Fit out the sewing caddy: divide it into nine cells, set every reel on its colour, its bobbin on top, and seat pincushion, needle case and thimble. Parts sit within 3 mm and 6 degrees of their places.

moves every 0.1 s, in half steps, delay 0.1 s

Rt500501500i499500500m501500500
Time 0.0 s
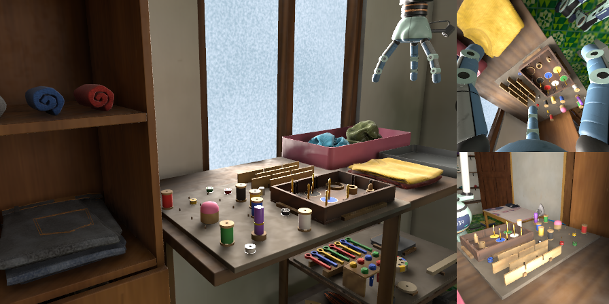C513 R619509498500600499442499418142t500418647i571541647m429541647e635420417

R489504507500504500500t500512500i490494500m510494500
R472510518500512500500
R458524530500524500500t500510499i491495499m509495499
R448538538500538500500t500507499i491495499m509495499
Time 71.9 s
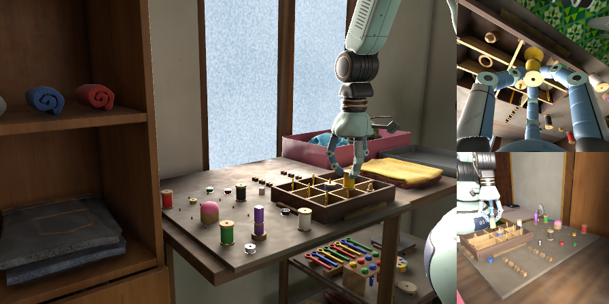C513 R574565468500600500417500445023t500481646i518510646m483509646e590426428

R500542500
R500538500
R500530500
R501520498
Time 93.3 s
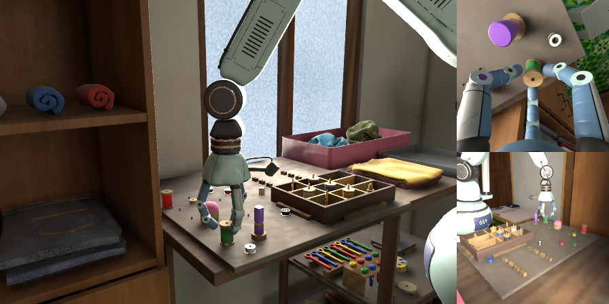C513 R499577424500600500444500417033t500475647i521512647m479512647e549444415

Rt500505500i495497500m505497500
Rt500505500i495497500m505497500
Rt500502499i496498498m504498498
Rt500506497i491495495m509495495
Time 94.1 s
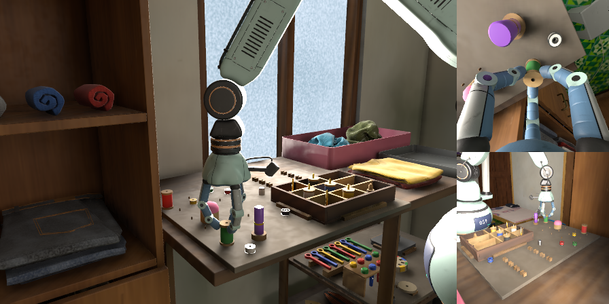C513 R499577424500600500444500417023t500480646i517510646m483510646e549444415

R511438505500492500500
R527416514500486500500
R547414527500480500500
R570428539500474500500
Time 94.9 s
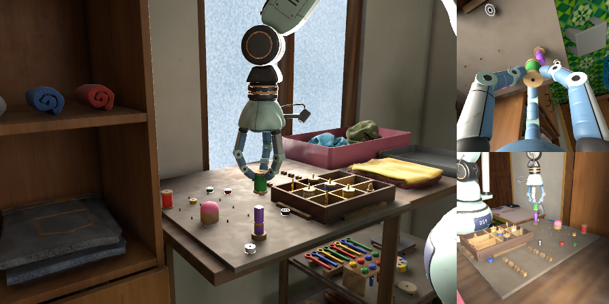C513 R520553435499600500469500405023t500480646i517510646m483510646e575426414

R601500558501468498500
R602504559501470498500
R599510557501474498500
R594516554502478497500
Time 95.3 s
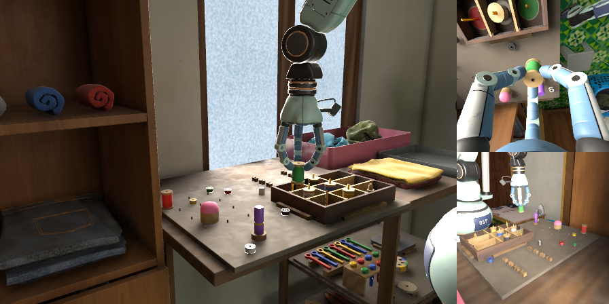C513 R542553448498600500492500400023t500480646i517510646m483510646e586423415

R576524545502482497500
R546534529501490498500
R522530514501496498500
R507516504
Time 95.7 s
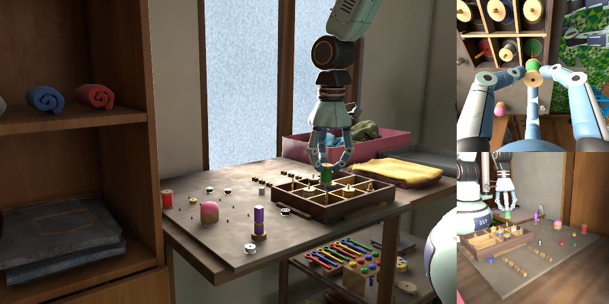C513 R558558457499600500506500400023t500480646i517510646m483510646e589423419

R502504501
hold
hold
R499502502
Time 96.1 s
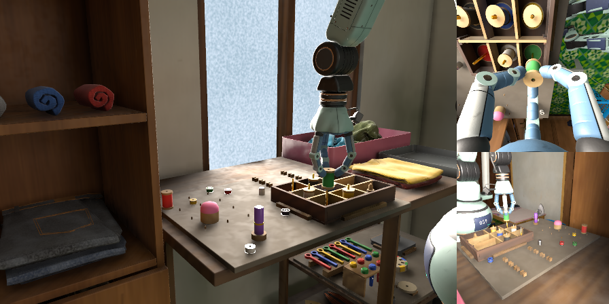C513 R559560457499600500506500400023t500480646i517510646m483510646e588424421

R498506503
R499512502
R502520501
R502528501
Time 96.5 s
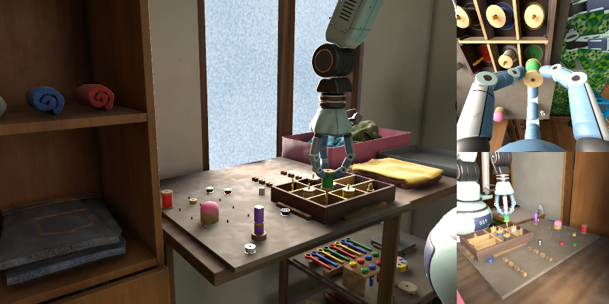C513 R558561458499600500506500400023t500480646i517510646m483510646e587424422

R500536500
R500540500
R500540500
R500538500
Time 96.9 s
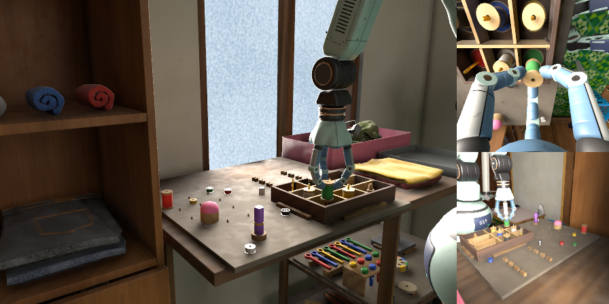C513 R558568458500600500506500400023t500480646i517510646m483510646e582428427

R500530500
R500522500
R500514500
R500506500
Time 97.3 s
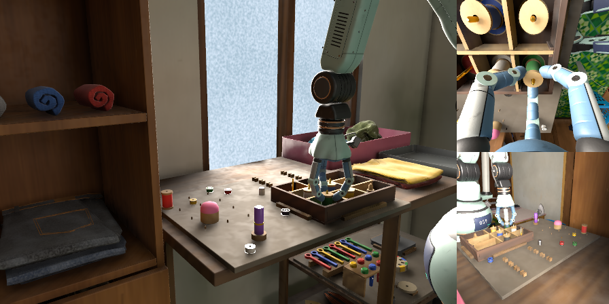C513 R559575458500600500506500400023t500480646i517510646m483510646e578432432

hold
R500502500
hold
Rt500508497i490495495m510494495
Rt500503499i496498499m504498499
Rt500499500i501500500m499501500
Rt500497500i503501500m497502500
Rt500496500i503502500m497502500
R500500500
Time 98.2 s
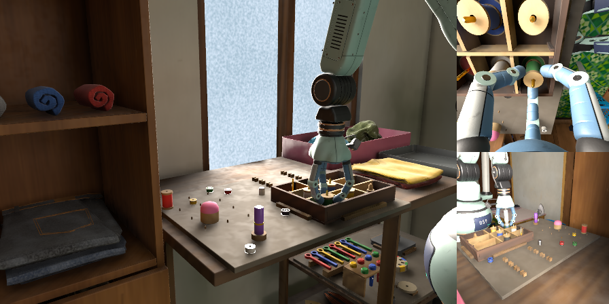C513 R559576458500600500506500400027t500479646i519511647m481511647e577432433

hold
Rt500496501
Ri502501500
Rt500496501
R499496502t500496501i502502500
R497476501t500495501
R489456503500504500500
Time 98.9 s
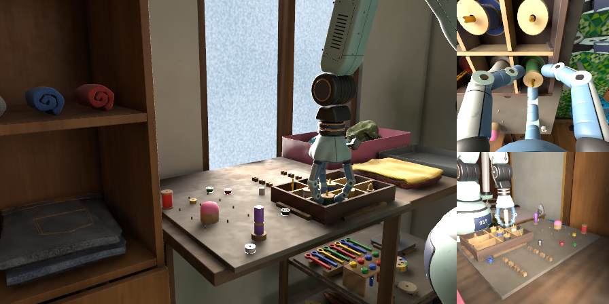C513 R559576458500600500506500400031t500477646i521511646m480512647e577432432

R459446505500510500500t500500501m499500500
R425448510500518500500t500502500
R402464514498526499500
R391478517497530501500
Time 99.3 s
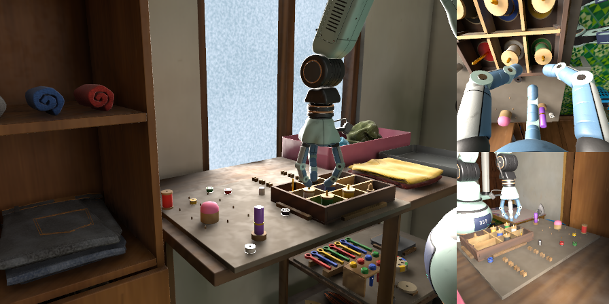C513 R550565459500600501498501400034t500474647i522513646m479512647e580428426

R388488517499532502500
R388494517499536502500
R388496517499538502500
R388496517499538502500
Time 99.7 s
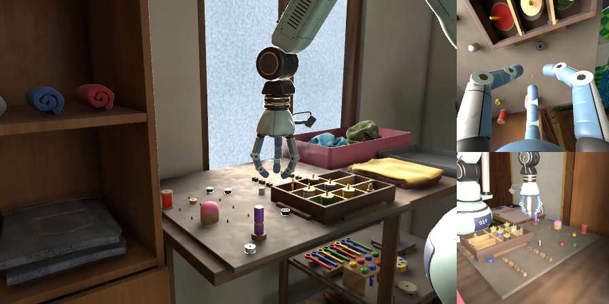C513 R525561463500600500473500404034t500475647i522513646m479512647e570433428

R388498517501540503500
R388498517501540503500
R388496517499540502500
R390496518499538502500
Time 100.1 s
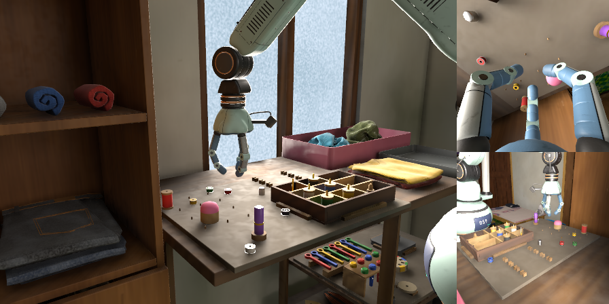C513 R500561467500600500446500416034t500475647i522513646m479512647e557444431

R387500519502536501500
R388506517502532501500
R393516516501528503500
R403528515501522503500
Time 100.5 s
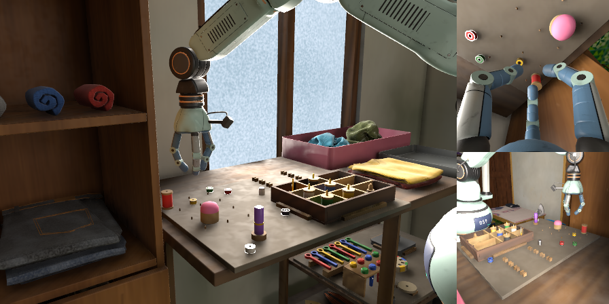C513 R475561471501600500425501434034t500475647i522513646m479512647e544460434

R434538511501516503500
R465540507501510503500
R486522503
hold
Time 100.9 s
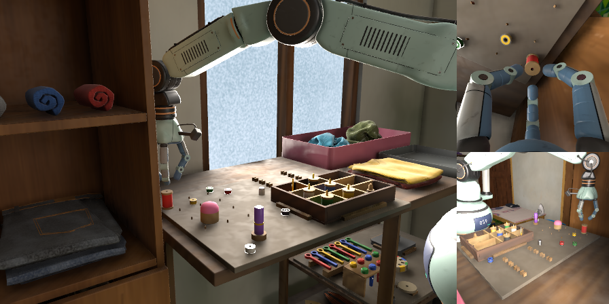C513 R460568473501600500417500444034t500475647i522513646m479512647e534479436

R500500500
hold
R499502502t500497500i502501500m497502500
R501512503
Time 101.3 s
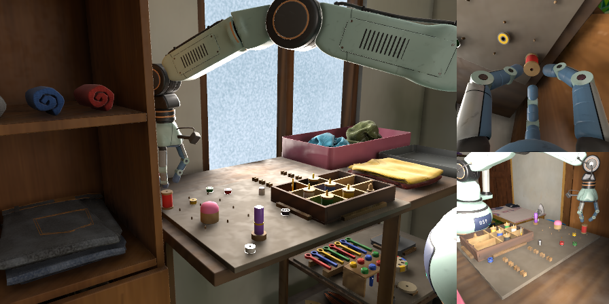C513 R460569473500600500417500444034t500475647i522513646m479512647e534480436

R500524504
R501532503
R500532500
R500522500
